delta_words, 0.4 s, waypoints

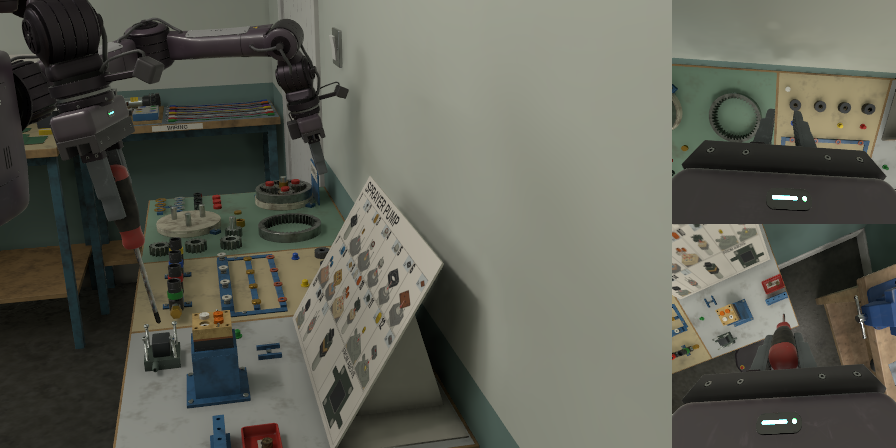R -264 280 890, 20 98 -4, -10 -2 -99, 29. L -47 451 1671, 22 97 3, 15 0 -99, 26. Base. Camera 646, -1 33 94, 100 3 0

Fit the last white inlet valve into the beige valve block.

R right 1 tipaway 0 close 29 L right 38 down 61 near 9 tipaway 0 B500500500
